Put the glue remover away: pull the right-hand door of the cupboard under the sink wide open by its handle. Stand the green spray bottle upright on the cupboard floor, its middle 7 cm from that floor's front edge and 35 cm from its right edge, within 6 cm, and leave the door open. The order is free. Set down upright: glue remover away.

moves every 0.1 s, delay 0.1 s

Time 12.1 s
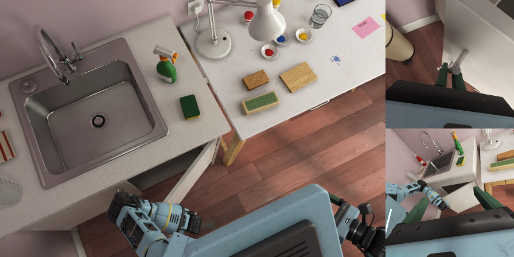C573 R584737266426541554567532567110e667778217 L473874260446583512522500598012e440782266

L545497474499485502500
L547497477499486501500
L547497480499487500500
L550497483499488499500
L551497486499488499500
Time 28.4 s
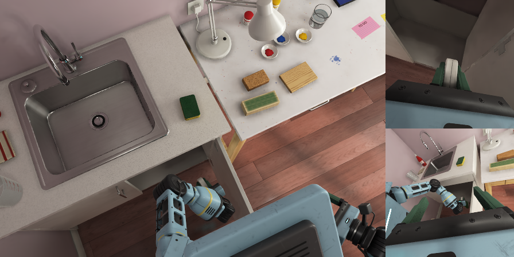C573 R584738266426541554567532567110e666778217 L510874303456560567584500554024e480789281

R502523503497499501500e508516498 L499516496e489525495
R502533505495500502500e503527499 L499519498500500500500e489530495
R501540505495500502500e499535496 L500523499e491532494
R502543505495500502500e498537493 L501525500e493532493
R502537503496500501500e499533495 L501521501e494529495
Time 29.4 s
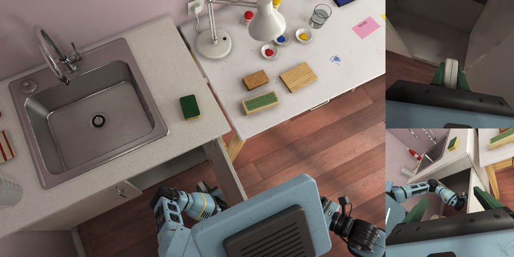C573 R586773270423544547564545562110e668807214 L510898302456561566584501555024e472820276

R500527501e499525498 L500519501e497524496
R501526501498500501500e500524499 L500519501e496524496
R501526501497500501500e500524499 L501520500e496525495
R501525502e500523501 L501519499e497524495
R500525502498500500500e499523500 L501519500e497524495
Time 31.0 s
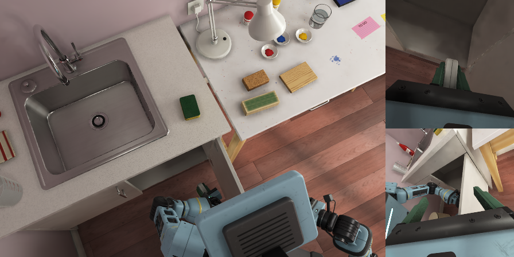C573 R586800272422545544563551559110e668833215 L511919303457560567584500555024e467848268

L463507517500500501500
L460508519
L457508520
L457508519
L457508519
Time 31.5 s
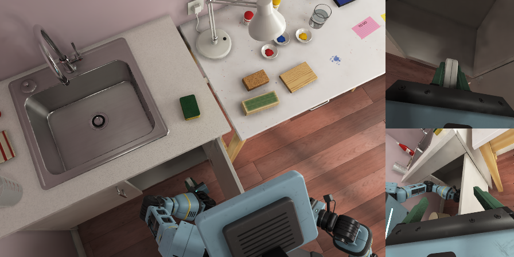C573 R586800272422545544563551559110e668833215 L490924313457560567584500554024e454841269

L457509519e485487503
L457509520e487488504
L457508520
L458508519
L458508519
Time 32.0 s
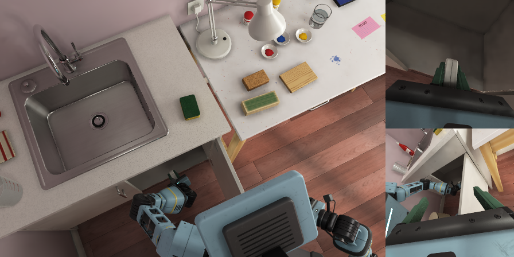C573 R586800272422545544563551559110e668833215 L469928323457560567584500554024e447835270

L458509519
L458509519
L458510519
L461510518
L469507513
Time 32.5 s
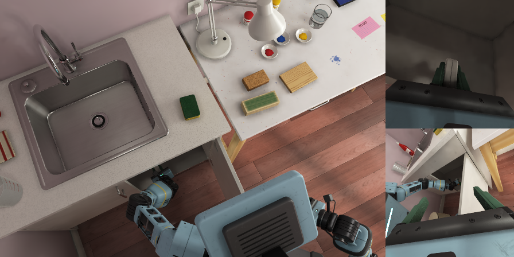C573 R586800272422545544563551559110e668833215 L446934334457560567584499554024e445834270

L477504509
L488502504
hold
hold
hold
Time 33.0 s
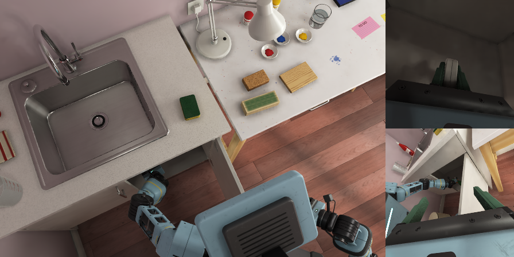C573 R586800272422545544563551559110e668833215 L435937339457560567584500554024e447835270

hold
L500501500
L500503500
L501505500
L500505500
L500504499
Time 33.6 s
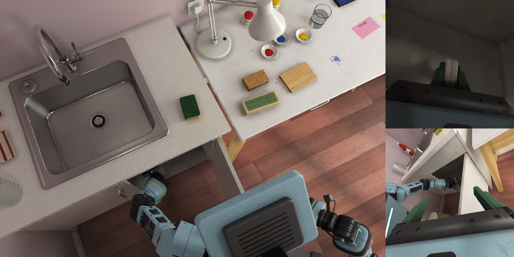C573 R586800272422545544563551559110e668833215 L435939339457560567584500554024e449837269

L500504499
L501505500
L500499500
hold
L500499500
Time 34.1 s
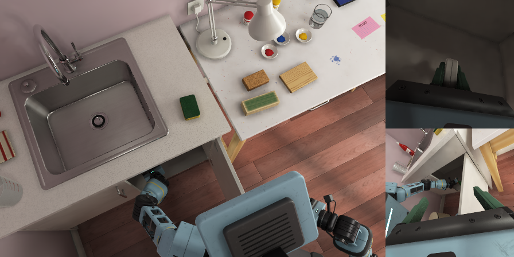C573 R586800272422545544563551559110e668833214 L435940339456560567584500554024e450838269

hold
hold
hold
L500500500500500500535
hold
hold
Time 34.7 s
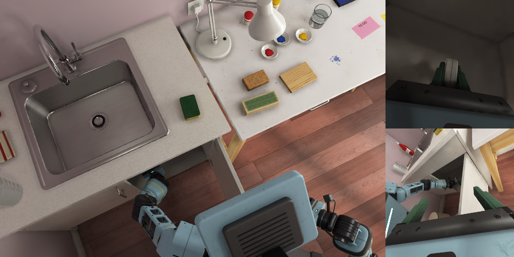C573 R586800272422545544563551559110e668833215 L435940339456560567584500554032e450838269

L500500500
hold
hold
L502499498
L507491490
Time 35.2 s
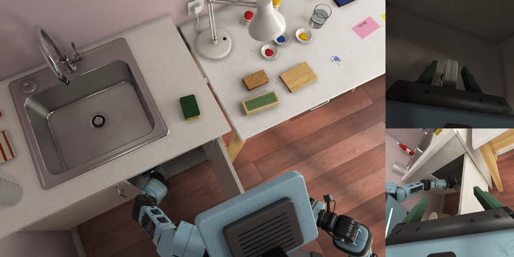C573 R586800272422545544563551559110e668833215 L435940339457560567584500554059e449837269

L512483480
L517479472
L522478467
L523480465
L524483464
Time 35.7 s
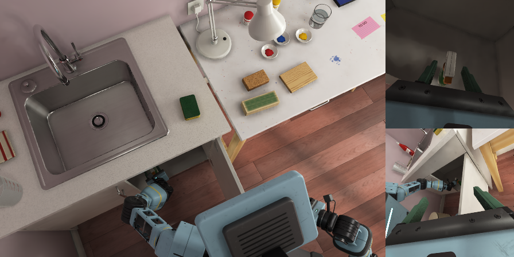C573 R586800272422545544563551559110e668833215 L443931327457560567584500554059e439830267

L524486463500500501500
L524488465
L520490471
L515493478e499500498
L508496488
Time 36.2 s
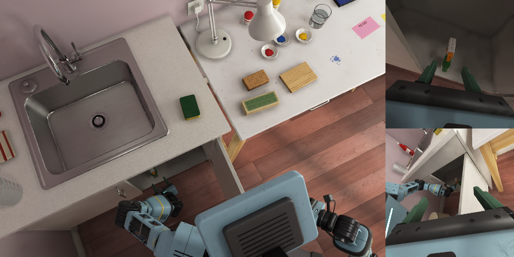C573 R586800272422545544563551559110e668833215 L455924309456560567584501554059e435828262

hold
hold
hold
hold
hold
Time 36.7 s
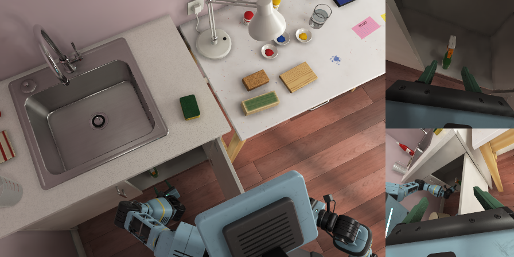C573 R586800272422545544563551559110e668833215 L457922306456560567584501554059e435828262

hold
hold
hold
hold
hold
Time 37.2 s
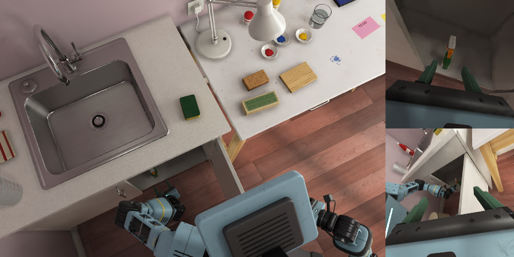C573 R586800272422545544563551559110e668833215 L457923306456560567584501554059e435828262

done
